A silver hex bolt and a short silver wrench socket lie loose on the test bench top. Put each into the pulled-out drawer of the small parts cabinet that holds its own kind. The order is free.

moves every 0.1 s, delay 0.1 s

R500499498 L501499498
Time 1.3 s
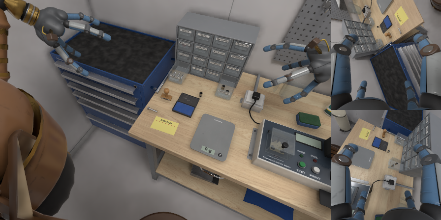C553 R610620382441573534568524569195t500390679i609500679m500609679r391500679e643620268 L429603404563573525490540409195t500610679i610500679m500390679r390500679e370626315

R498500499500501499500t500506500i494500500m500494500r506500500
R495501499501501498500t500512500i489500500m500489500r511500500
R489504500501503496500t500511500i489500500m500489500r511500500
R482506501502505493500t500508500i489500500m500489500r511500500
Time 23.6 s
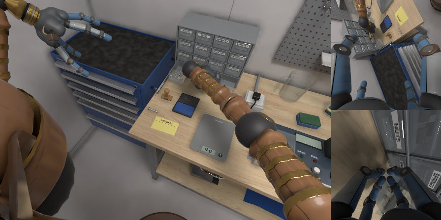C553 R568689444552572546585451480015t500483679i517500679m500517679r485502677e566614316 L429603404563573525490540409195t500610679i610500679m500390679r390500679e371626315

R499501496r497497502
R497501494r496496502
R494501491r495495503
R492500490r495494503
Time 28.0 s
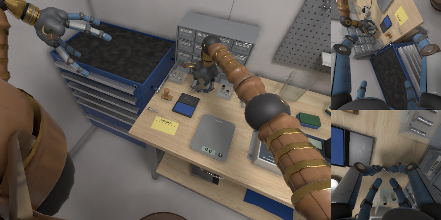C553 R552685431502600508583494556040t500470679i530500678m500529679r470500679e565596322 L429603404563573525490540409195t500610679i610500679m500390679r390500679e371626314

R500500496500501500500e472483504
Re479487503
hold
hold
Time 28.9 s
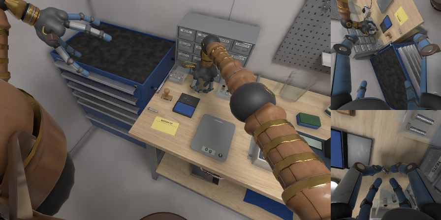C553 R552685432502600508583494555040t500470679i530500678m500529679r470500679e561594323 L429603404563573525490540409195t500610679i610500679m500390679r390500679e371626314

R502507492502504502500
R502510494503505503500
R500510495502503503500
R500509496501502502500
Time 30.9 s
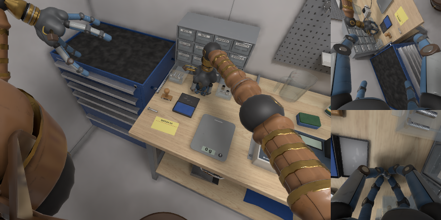C553 R552692431498599511588496548023t500480680i522500679m500522680r479500679e567601321 L429603404563573525490540409195t500610679i610500679m500390679r390500679e371626314

Ri494500499r505500500
Ri495500500r504500500
Ri499500500r500501500
Rt500504499i494500497m500494498r505500497
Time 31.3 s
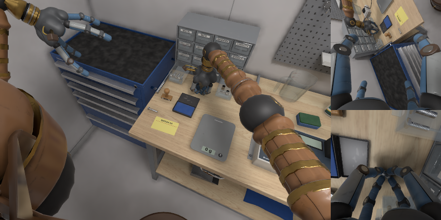C553 R552692431498599511588496548025t500478679i518500680m500523679r484500679e567601321 L429603404563573525490540409195t500610679i610500679m500390679r390500679e371626314

Rt500508496i489500493m500489495r511500494
Rt500510495i485500491m500486493r514500492
hold
Ri487500493
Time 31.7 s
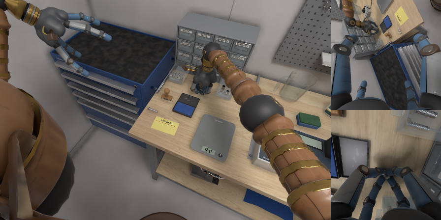C553 R552692431498599511588496548021t500480678i516500678m499521678r485500678e567601321 L429603404563573525490540409195t500610679i610500679m500390679r390500679e371626314

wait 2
Ri488499493
hold
R501497496
R501494496
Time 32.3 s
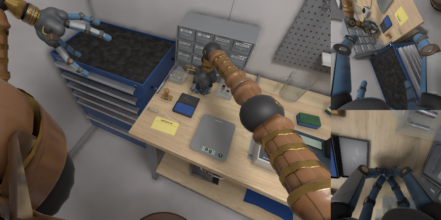C553 R552692431498599511588496548021t500480678i516500678m499520678r485500678e567601321 L429603404563573525490540409195t500610679i610500679m500390679r390500679e371626314

R501488496501500500500
R502483495502501500500
R505478495504502499500
R508474496507502499500
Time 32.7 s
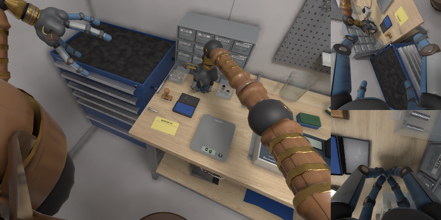C553 R553685431499599515588493546020t500480678i516500678m499520678r485500678e578606318 L429603404563573525490540409195t500610679i610500679m500390679r390500679e371626314

R513473496509502499500e536511488
R519472496511503499500r511499493
R524474496509504499500
R529478496505504499500
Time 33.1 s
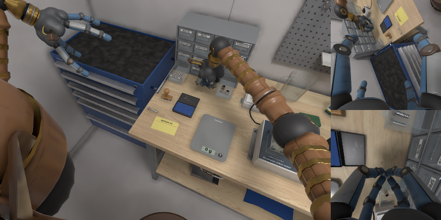C553 R561673430503595530590485541020t500480678i516500678m499520678r486500677e595612311 L429603404563573525490540409195t500610679i610500679m500390679r390500679e371626314

R532483497500504498500
R534488497495504497500t500509495i489499494r511498495
R535492498491505497500
R534495498489505497500
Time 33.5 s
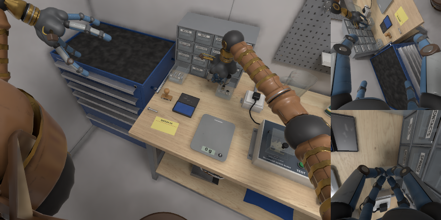C553 R576668429508597524592484535012t500484676i512500676m499516675r489500676e599607312 L429603404563573525490540409195t500610679i610500679m500390679r390500679e371626314

R530499498489504496500i491500495r509500495
R525503498491503496500t500503499
R517503497494502498500t500494504i506501504m500507505r494501504
R510502497497502499500t500498504i503501505m500504505r498501504
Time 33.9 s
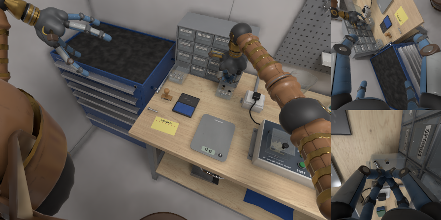C553 R587669429512599509593485533010t500485676i510500675m500514675r491499676e592598317 L429603404563573525490540409195t500610679i610500679m500390679r390500679e371626314

R504501497t500500503m500502504
R501500497500500499500t500504500i497500501m500497501r503500501
Rt500506500i494500500m500495500r505500500
Rt500505500i494500500m500495500r505500500
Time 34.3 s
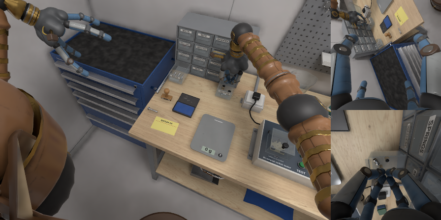C553 R588670428513599508593485533010t500486679i511500679m500515679r490500679e591597318 L429603404563573525490540409195t500610679i610500679m500390679r390500679e371626314

Rt500505500m500494500
R501497496501500500500t500496499i508500499m500503499r492500499
R501493493503500500500t500488500i515499499m500509498r485500499
R502490489505500500500t500486499i521500500m500514498r481500499
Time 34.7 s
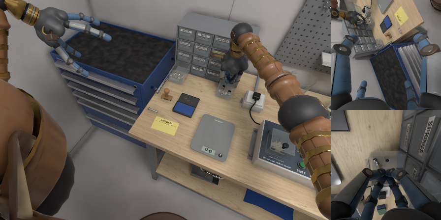C553 R588669427514599510593484532015t500482679i515500679m500517679r485500679e595600316 L429603404563573525490540409195t500610679i610500679m500390679r390500679e371626314

R503486484507499500500t500483500i520500500m500518500r480500500
R504484482508499500500
R505483479509500501500
R505483476510499501500
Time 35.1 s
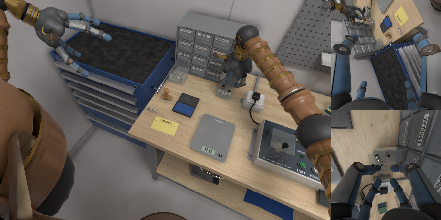C553 R589662421514596523593479531048t500466679i534500679m500534679r466500679e610610305 L429603404563573525490540409195t500610679i610500679m500390679r390500679e371626314

R506483472511499500500
R509482467512499500500e530526463
R511483464513499500500e529527458
R512484463514499500500e524530455
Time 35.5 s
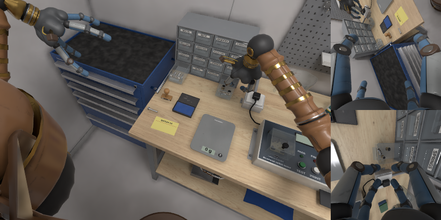C553 R593654408514590542592473528049t500466679i535500679m500535679r465500679e624623287 L429603404563573525490540409195t500610679i610500679m500390679r390500679e371626314

R511486464514499500500e518529456
R510488468512499500500e512526460
R508491474509500500500e507521468
R506494482506500500500e504514478
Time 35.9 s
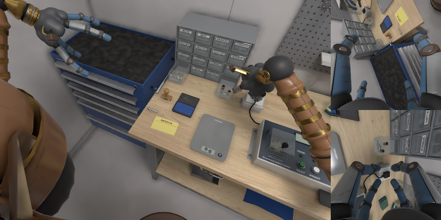C553 R596648395513580558592468523049t500466679i535500679m500535679r465500679e630636269 L429603404563573525490540409195t500610679i610500679m500390679r390500679e371626315

R504497490504500500500
R502499495
hold
hold
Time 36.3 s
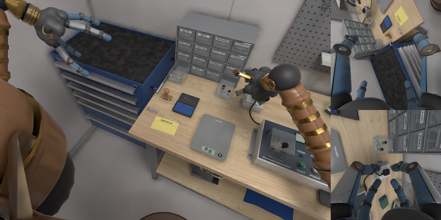C553 R597647393513578561592468522049t500466679i535500679m500535679r465500679e630638265 L429603404563573525490540409195t500610679i610500679m500390679r390500679e371626315

L503500497500499501500t500498500i498500500m500502500r502500500
L507503495500498503500t500493500i493500500m500507500r507500500
L513507493500496506500t500488500i488500500m500512500r512500500
L518510492501494509500t500489500i488500500m500512500r512500500
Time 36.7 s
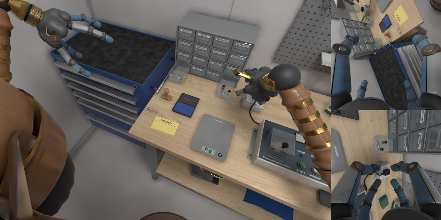C553 R597647393513578561592468522049t500466679i535500679m500535679r465500679e630638265 L432605403559576527491539409185t500602679i602500679m500398679r398500679e372627315

L522513491501493511500t500492500i489500500m500511500r511500500e500500499
L524516490501492511500t500495500i489500500m500511500r511500500e492491497
L525517490501491512500t500495500i489500500m500511500r511500500e493491500
L525516490502491512500t500494500i489500500m500511500r511500500e499494507
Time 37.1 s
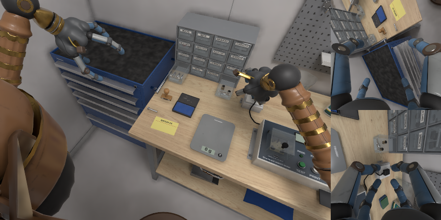C553 R597647393513578561592468522049t500466679i535500679m500535679r465500679e630638265 L441613400540585535496540408161t500593679i588500679m500412679r412500679e370625314

L525517490503491512500t500493500i489500500m500511500r511500500e495487507
L525518491504491513500t500492500i489500500m500512500r512500500e493481510
L525518490505491512500t500491500i488500500m500512500r512500500e493476514
L525518490505491510500t500491500i488500500m500512500r512500500e492470517
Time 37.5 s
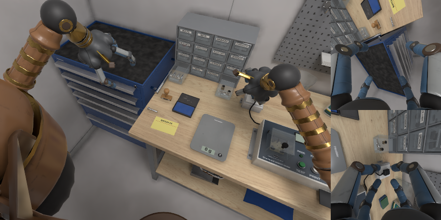C553 R597648393513578561592468522049t500466679i535500679m500535679r465500679e630638265 L452622397518588544501545411137t500583679i574500679m500426679r426500679e367617318

L523519491505492508500t500491500i488500500m500512500r512500500e496473519
L523519491504493505500t500491500i488500500m500512500r512500500e500479519
L523520491503494501500t500491500i488500500m500512500r512500500e504487516
L521520492501495498500t500489500i488500500m500512500r512500500e508502510
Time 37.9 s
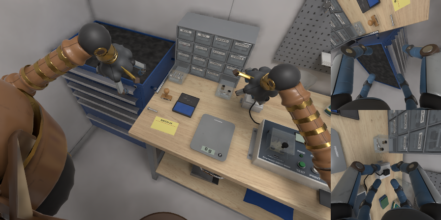C553 R597648393513578561592468522049t500466679i535500679m500535679r465500679e630638265 L461631394504586552508551414111t500571679i560500679m500440679r440500679e366608326

L520521492500496496500t500488500i488500500m500512500r512500500e513517505
L520521493499496495500t500488500i487500500m500513500r513500500e514522503
L520522494499496494500t500487500i487500500m500513500r513500500e514522501
L520523494498496494500t500487500i487500500m500513500r513500500
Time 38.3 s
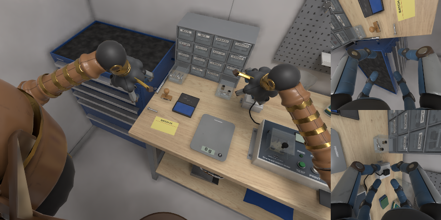C553 R597647393513578561592468522049t500466679i535500679m500535679r465500679e630638265 L470641392507586551518549415081t500556679i545500679m500455679r455500679e372616327

L518523495497496495500t500487500i487500500m500513500r513500500
L517523496496496495500t500487500i488500500m500512500r512500500
L516525497493496495500t500487499i494500499m500506499r506500499
L515525498490496496500t500487499i495500499m500505499r505500499e516513506
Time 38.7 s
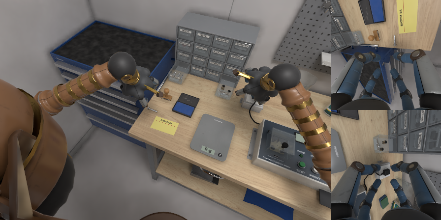C553 R597647393513578561592468522049t500466679i535500679m500535679r465500679e630638266 L478653390511589545527541413050t500539679i531500679m500469679r469500679e378626326

L513526500487496498500t500497499i493500498m500507498r507500498
L511526501486496500500t500490495i480500491m500520491r520500491
L509524501488496502500t500497500i500500501m500500501r500500501e519504516
L506520501490496503500t500499502e512493519
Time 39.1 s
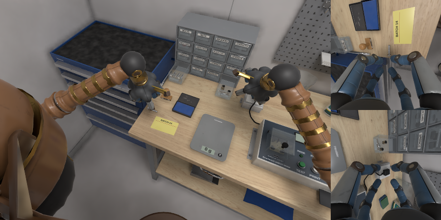C553 R597648393513578561592468522049t500466679i535500679m500535679r465500679e630638265 L483665390508596527533523409027t500528676i519500674m500482674r482500674e386629331

L504514501493497502500t500501503e506488517
L502508500496498501500i504500501m500495501r495500501e503489512
L501502499m500498500r498500500e502493507
hold
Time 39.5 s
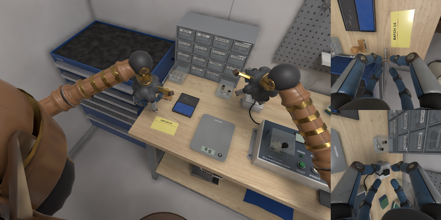C553 R597648392513578561592468522049t500466679i535500679m500535679r465500679e630638265 L484670391505598520536517408038t500529679i528500679m500472679r472500679e387625336

L500499499500500500500
hold
L501500499
L501502500
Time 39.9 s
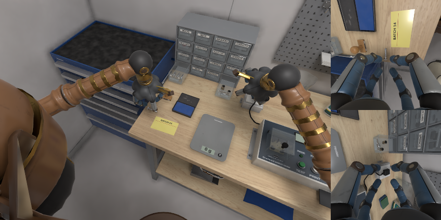C553 R597648393513578561592468522049t500466679i535500679m500535679r465500679e630638265 L484670391505598520536517408038t500529679i528500679m500471679r471500679e387625336

L501504501498500501500
L501509503496500501500
L502514505496501501500
L502519506495501502500
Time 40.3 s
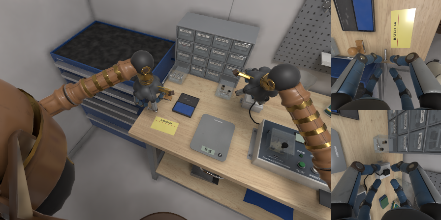C553 R597648393513578561592468522049t500466679i535500679m500535679r465500679e630638265 L484674393504599515535513407038t500529679i528500679m500471679r471500679e389626338

L501521507493500502500
L501522506493500502500e512500510
L501522505494501502500e511500509
L501521504495501501500e511503506
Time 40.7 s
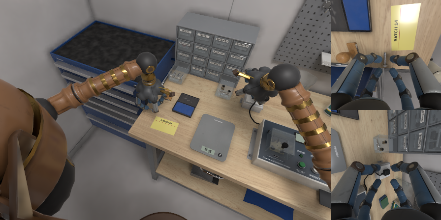C553 R597648392513578561592468522049t500466679i535500679m500535679r465500679e630638265 L484685396501600504534504406038t500529679i528500679m500471679r471500679e394626341

L501518501496500501500e509504504
L501513500
L501510499500500500500
L500506499500500500500
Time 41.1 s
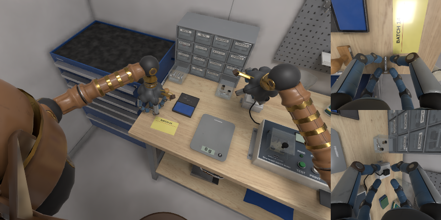C553 R597647392513578561592468522049t500466679i535500679m500535679r465500679e630638265 L485692396500600500534500406038t500529679i528500679m500471679r471500679e396628341

L500503499
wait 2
Lt500497500i498500500m500503500r503500500
Lt500495500i496500500m500505500r505500500
Li495500500
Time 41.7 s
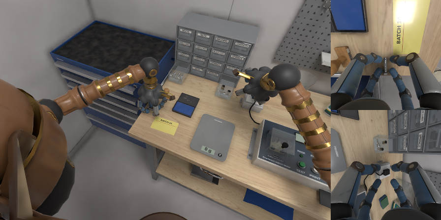C553 R597647393513578561592468522049t500466679i535500679m500535679r465500679e630638265 L484693397500600500534500406036t500527679i528500679m500472679r472500679e396628341

Lt500495500i495500500m500505500r505500500
Lt500495500i495500500m500505500r505500500
Lt500495500i495500500m500505500r505500500
Lt500495500i495500500m500505500r505500500
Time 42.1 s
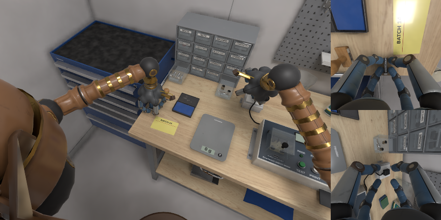C553 R597647393513578561592468522049t500466679i535500679m500535679r465500679e630638265 L484693397500600500534500406023t500521679i522500679m500478679r478500679e396628341

Lt500495500i495500500m500505500r505500500
Lt500495500i495500500m500505500r505500500
Lt500499499i499500499m500502499r502500499
Lt500493495i489500493m500512493r512500493
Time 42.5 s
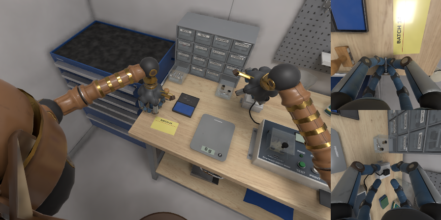C553 R597647393513578561592468522049t500466679i535500679m500535679r465500679e630638265 L484692397500600500534500406015t500516680i518500680m500482680r482500680e396628341

Lt500486491i479501486m499522486r522499486
Lt500482488i473501482m499528481r527499481
Lt500487493i481502489m497519488r518497489
Lt500492495i484503491m497514492r513496492
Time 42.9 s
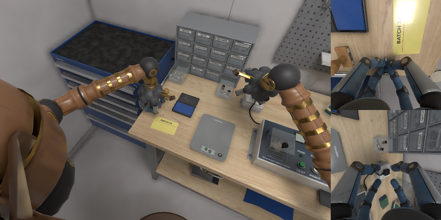C553 R597647393513578561592468522049t500466679i535500679m500535679r465500679e630638265 L484693397500600500534500406003t500511675i513499676m502488676r489502675e396628341

Lt500491495i483503489m497515491r514496491
Lr515496491
hold
L500499498
L500497498
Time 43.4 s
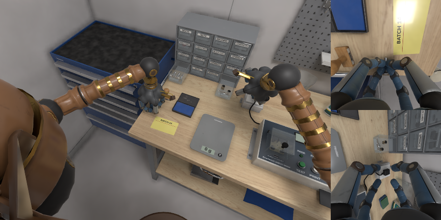C553 R597647393513578561592468522049t500466679i535500679m500535679r465500679e630638265 L484692396500600500534500406004t500512676i513499676m502488676r488502676e396628341

L501493498t500490494i482504488m496516490r515495490
L502489498502500499500i481505487m496517488r517495489
L505484496504500499500t500489493i480505486m496518488
L508481494505500499500t500488493i479505486m496519487r519495488
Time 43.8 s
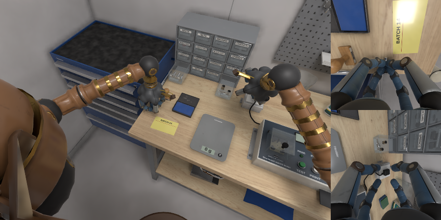C553 R597647392513578561592468522049t500466679i535500679m500535679r465500679e630638265 L486688396501600503534503406004t500511676i513499676m502488676r488502676e395628341

L509482494506500498500t501487492i478505484m496520486r520495487e498496502
L508484495507500498500
L506488495505500499500i477506484m495521486
L504492497503500499500
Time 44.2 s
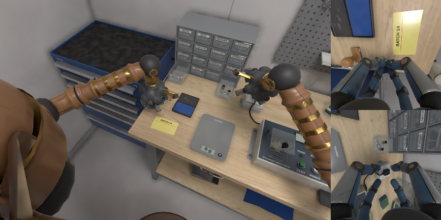C553 R597647392513578561592468522049t500466679i535500679m500535679r465500679e630638265 L489682394503599512535510407004t500511676i513499676m502488676r489502676e394627341

L502496498
Lt501487492r520494487
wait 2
Lt501487491i477507483r520493486
hold
L501498498
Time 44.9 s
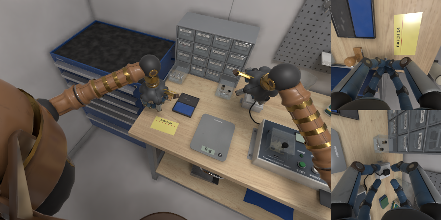C553 R597647392513578561592468522049t500466679i535500679m500535679r465500679e630638265 L489681394504599513535511407004t500511676i513499676m502488676r489501676e394627340

hold
L501498498t501487492i476508483m494521486
hold
hold
L503495499502500500500t501487492m493521486r520492487
